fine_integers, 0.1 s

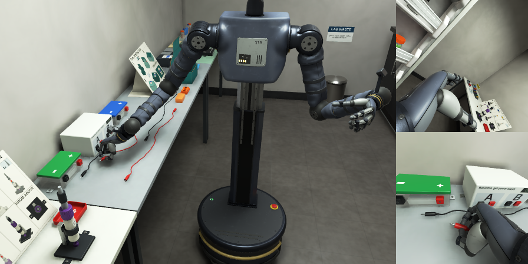R 345 -633 27, 41 -20 -89, -44 -90 0, 1, tips 17 35 106, 19 56 108, 6 45 62, -10 43 55, -22 42 50. L 436 326 397, 30 -95 -6, -95 -30 -2, 96, tips 15 12 123, 21 -106 124, 4 -106 125, -13 -107 122, -28 -104 102. Base. Camera 1480 43 885, -85 -17 -50, -19 98 -2
34490,-63264,2675,28789,-6695,6942,85,1694,3474,10619,1931,5577,10785,646,4541,6232,-989,4316,5543,-2208,4192,5045,43607,32622,39717,14772,-10972,14110,9600,1502,1196,12310,2111,-10563,12425,397,-10616,12531,-1256,-10691,12154,-2814,-10436,10223,0,0,0

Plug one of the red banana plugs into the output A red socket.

32561,-62813,2518,27858,-8948,6616,9,2145,5867,8974,2405,3380,9039,648,4550,6234,-1000,4288,5551,-2156,4184,5056,43617,32634,39678,14771,-10966,14109,9600,1501,1195,12310,2112,-10563,12425,397,-10616,12531,-1257,-10691,12154,-2815,-10435,10223,-1,0,-1
